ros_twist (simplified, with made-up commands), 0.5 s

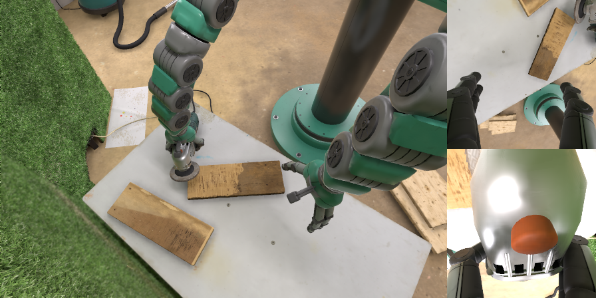R 698 -132 82, -5 -10 -99, 80 -60 2, 49, tips 0 -35 143, 12 31 146, -12 31 148. L 603 262 275, 4 -21 -98, -29 -94 19, 126, tips 0 75 145, 12 -74 147, -12 -74 147. Camera 848 334 856, -28 -42 -86, -78 62 -6

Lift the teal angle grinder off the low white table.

right_twist: {linear: {x: -0.029, y: -0.018, z: 0.123}, angular: {x: 0.03, y: 0.07, z: 0.12}}
right_gripper: {position: 0.032}
right_thumb: {thumb_x: 0.000, thumb_y: 0.000, thumb_z: 0.000}
right_index: {index_x: 0.000, index_y: 0.004, index_z: 0.002}
right_middle: {middle_x: 0.000, middle_y: -0.002, middle_z: -0.003}
left_twist: {linear: {x: -0.026, y: -0.105, z: 0.063}, angular: {x: -0.64, y: -0.50, z: -0.83}}
left_gripper: {position: 0.126}
left_thumb: {thumb_x: 0.000, thumb_y: 0.000, thumb_z: 0.000}
left_index: {index_x: 0.000, index_y: 0.000, index_z: 0.000}
left_middle: {middle_x: 0.000, middle_y: 0.000, middle_z: 0.000}
